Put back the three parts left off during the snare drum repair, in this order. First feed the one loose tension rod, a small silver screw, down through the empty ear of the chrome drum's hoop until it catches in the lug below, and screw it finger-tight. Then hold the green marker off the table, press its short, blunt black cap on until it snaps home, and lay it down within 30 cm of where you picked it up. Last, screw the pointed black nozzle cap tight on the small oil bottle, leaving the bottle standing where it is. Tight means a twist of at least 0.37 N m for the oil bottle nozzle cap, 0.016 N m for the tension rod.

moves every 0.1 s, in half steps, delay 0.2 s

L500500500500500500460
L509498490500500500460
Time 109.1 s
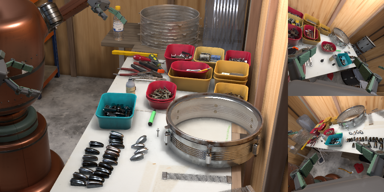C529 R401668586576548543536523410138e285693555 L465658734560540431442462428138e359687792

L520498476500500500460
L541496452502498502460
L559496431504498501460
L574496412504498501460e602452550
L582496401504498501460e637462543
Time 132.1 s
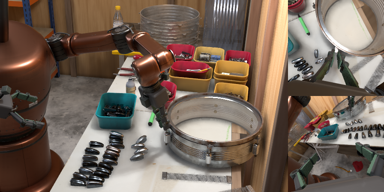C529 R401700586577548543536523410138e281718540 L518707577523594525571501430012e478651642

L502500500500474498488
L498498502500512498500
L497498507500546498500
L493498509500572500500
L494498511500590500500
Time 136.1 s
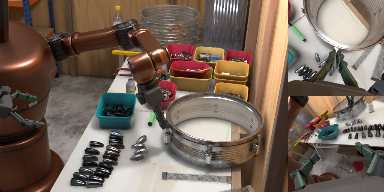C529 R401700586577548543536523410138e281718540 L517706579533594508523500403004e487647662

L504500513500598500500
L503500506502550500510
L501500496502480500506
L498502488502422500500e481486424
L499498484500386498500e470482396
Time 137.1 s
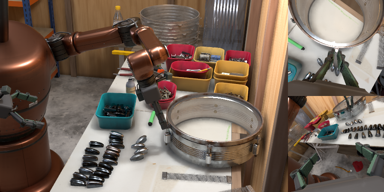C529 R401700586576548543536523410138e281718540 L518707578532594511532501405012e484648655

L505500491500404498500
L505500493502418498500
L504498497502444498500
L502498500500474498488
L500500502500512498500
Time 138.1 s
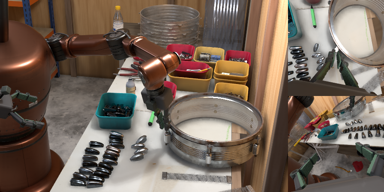C529 R401700586577548543536523410138e281718540 L518707576523594526575500434008e479650645

L497498517502620502500
L499498516502626502500
L501498518502634500500e535496620
L503498518502630500500
L504498513502596500500
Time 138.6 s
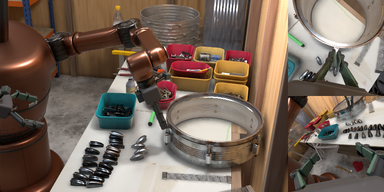C529 R401700586577548543536523410138e281718540 L517707579534594502505500400007e489648667

L503500506502548500506
L501500496502480500500
L498500488500424500500
L499500484500386500500
L499498482500372498500
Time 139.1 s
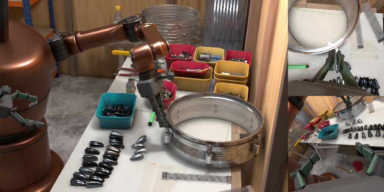C529 R401700586577548543536523410138e281718540 L517707581532594488465500406012e490648674

L504498485502370498500
L504500485502376498500
L504498487500384498500
L504498489500392498500
L507498491500404498500
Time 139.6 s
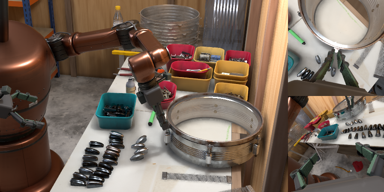C529 R401700586576548543536523410138e281718540 L518707578530594517547501412012e482649650

L507500495500418498500
L504500497500444498500
L502500500500474498488
L498498502500512498500
L497500505500544500500
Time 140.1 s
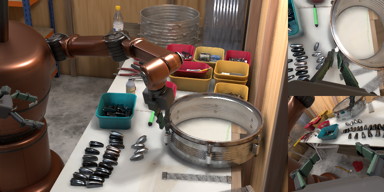C529 R401700586577548543536523410138e281718540 L519707576516594530588500453012e474654635

L493498507500572500500e541470572
L494502511500590500500
L492502514500604500500
L494502515502614502500
L497502517502622502500
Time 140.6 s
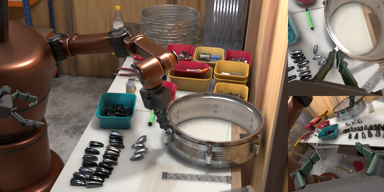C529 R401700586577548543536523410138e281718540 L518707577526594522566500425004e481649648

L499502518502628502500
L501502520500634502500
L505502519500632500500
L504502513502598500500e519504588
Le508500545
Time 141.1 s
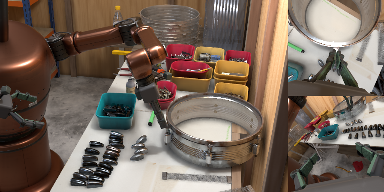C529 R401700586577548543536523410138e281718540 L517707580534594495487500401004e490648672

hold
L502502500502508500500
L502502500500504500500
hold
hold
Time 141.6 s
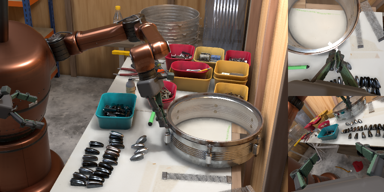C529 R401700586577548543536523410138e281718540 L517707581531594485456501410004e491648678

L499502494500458500510
L498502488500416500506
L499502484500380498500
L499502482502370498500
L501496484502372498500
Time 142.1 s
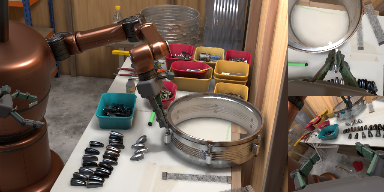C529 R401700586577548543536523410138e281718540 L517707580533594493479500402012e489648669

L504496485500376498500
L506498487500384498500
L506500489500392498500
L507500491500404498500
L505500493500418498500
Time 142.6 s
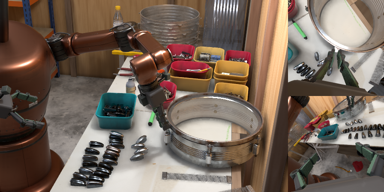C529 R401700586576548543536523410138e281718540 L518707577527594521560501420012e480650646

L504500497500444498500
L502500500500474498488
L498500502502512498500
L497500507502546500500
L493498509500574500500
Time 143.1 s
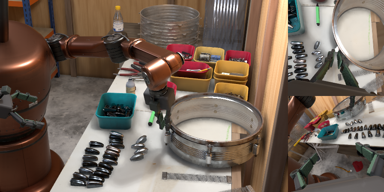C529 R401700586577548543536523410138e281718540 L519707576516594530589500454010e474653635

L494502511500590502500e546468593
L494502515500604502500
L494502515500614502500
L497502519500622500500
L499502518500630500500
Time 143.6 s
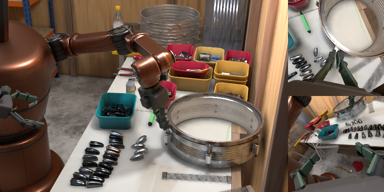C529 R401700586577548543536523410138e281718540 L517707577529594519554500416004e483648652

L501502520502634500500
L505502519502632500500
L504502513502598500500
L503502508502550500510
L501502496502480500506
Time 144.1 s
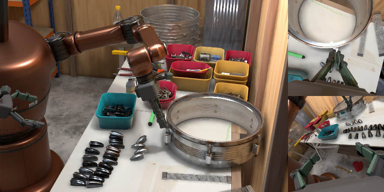C529 R401700586577548543536523410138e281718540 L517707581532594490470500405004e491648676

L500502490502424500500e482488430
L499502484500388498500e472488395
L499498482500372498500e462488383
L501498484500372498500e458500375
L504498485500376498500
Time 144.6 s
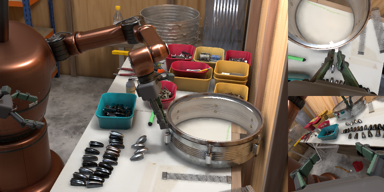C529 R401700586577548543536523410138e281718540 L517707579533594499496500400012e487647664

L504498487502384498500
L504498489502392498500
L507498493500404498500
L507498495500418498500
L504500497500444498500
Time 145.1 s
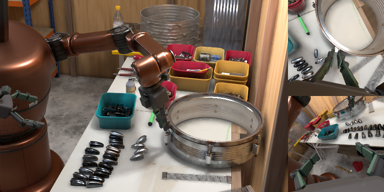C529 R401700586577548543536523410138e281718540 L518707577523594525571501430012e478651642

L502500498500474498488
L498500502500512498500
L497500505500546498500
L493500509500574500500
L492502512500590500500
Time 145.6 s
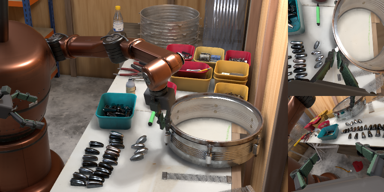C529 R401700586577548543536523410138e281718540 L519707576517594530587500451007e475652637

L492502514500604502500
L494502515500612502500
L497502517502622502500
L499502518502628502500
L501502518502634502500
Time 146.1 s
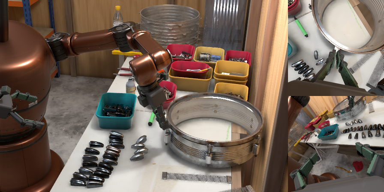C529 R401700586577548543536523410138e281718540 L517707578532594513539499408004e485647657

L505502517502630502500e530506617
L504502513500596500500
L503502506500550500510
L499502496502480500506
L498504490502424500500
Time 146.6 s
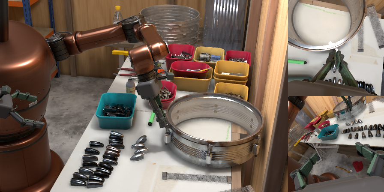C529 R401700586577548543536523410138e281718540 L517707581531594486460500408004e491648677

L497500484502386500500
L499498482502372498500
L503498483502372498500
L504500485500376498500
L504498487500384498500
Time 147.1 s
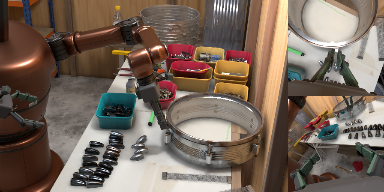C529 R401700586577548543536523410138e281718540 L517707579533594506515501401012e486648659

L506500489500392498500
L507500491500404498500
L505500495502418498500
L504498497500444498500
L502498500500474498488
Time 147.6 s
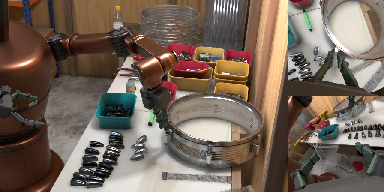C529 R401700586577548543536523410138e281718540 L518707576520594527579501439012e476653638

L498498502500512498500
L497498505500546498500
L493498509500574500500
L492498512500590500500e546464593
L492498514500602502500
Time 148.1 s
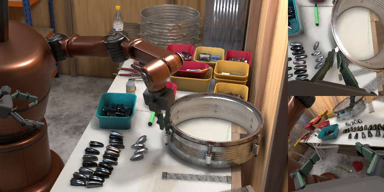C529 R401700586577548543536523410138e281718540 L519707576520594528582500443009e477652641

L494498515502612502500
L497498517502622502500
L499498516502628502500
L501498518500634500500
L503498518500630500500
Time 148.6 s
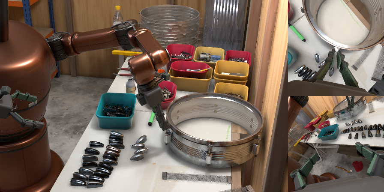C529 R401700586577548543536523410138e281718540 L517707578533594508523500403009e487647662

L504498513500596500500
L503498508502556498500
hold
hold
hold
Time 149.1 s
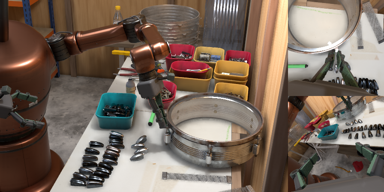C529 R401700586577548543536523410138e281718540 L517707581530594485456500410009e491649678

hold
L502496500500500500510
L502494498500494500505
L501494494500458500500
L498496490500416500500e481486426
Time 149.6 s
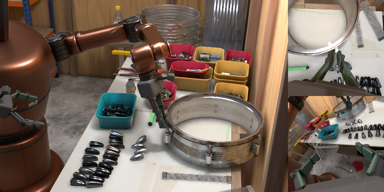C529 R401700586577548543536523410138e281718540 L518707581530594485455500411013e491649678

L498498486500384500500e470482396
L499500482500372498500e463490377
L501498484502372498500
L504496485502376498500
L504500487500384498500
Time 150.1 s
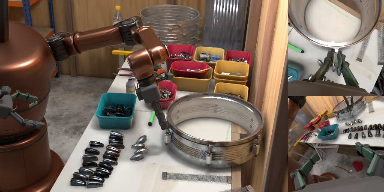C529 R401700586577548543536523410138e281718540 L518707578533594508523500403014e486647659

L506502489500392498500
L507500491500404498500
L507498495500418498486
L506498497500444498500
hold
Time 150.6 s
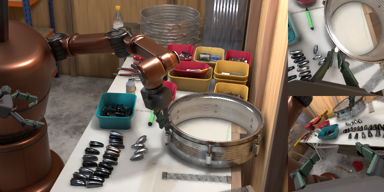C529 R401700586577548543536523410138e281718540 L519707576519594528582501443013e476652638

hold
hold
hold
L499500504500524500500
L495500505500548500500
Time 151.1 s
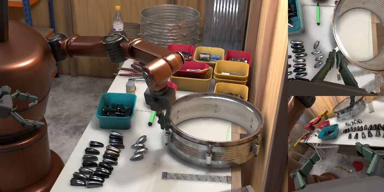C529 R401700586577548543536523410138e281718540 L519707576516594530589500455004e473653635

L493500507500574500500
L493500509500590500500
L494500513502602502500
L494500515502612502500
L497500517502620502500
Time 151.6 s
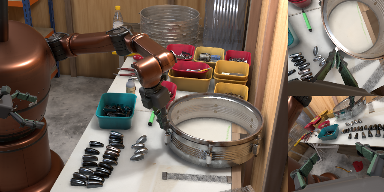C529 R401700586577548543536523410138e281718540 L518707577528594520559499419004e481649649

L499500518500628500500e541490623
L501500518500634500500e537500623
L503500518500630500500e530504617
L504500513502596500500
L503500506502548500510
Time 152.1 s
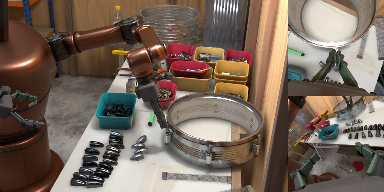C529 R401700586577548543536523410138e281718540 L517707580533594491477499403004e490647673

L501500496502478500506
L498500488502422500500
L497498484500386500500
L499498482500372500500
L504498485502370498500
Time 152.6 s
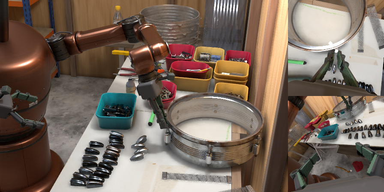C529 R401700586577548543536523410138e281718540 L517707580533594495487500401012e489647669

L504498485502374498500
L504498487502384498500
L504498489500392498500
L507500491500404498500
L505500493500418498500
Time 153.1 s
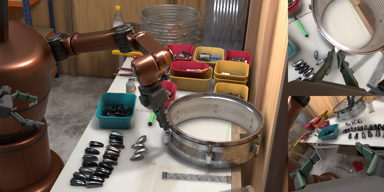C529 R401700586577548543536523410138e281718540 L518707577525594523566501425012e480650646

L503500495500446498500
L502500500500474498488
L501498504500512498500
L499498506500544500500
L495498507500572500500
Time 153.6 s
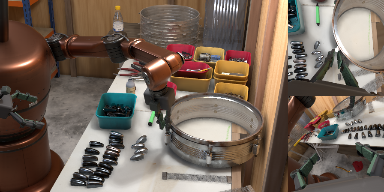C529 R401700586577548543536523410138e281718540 L519707576516594530588500452012e474653636

L493498509500590500500e546470590
L490500512500602500500e546468602
L492500514500612502500
L494500515500620502500
L499500516500628502500
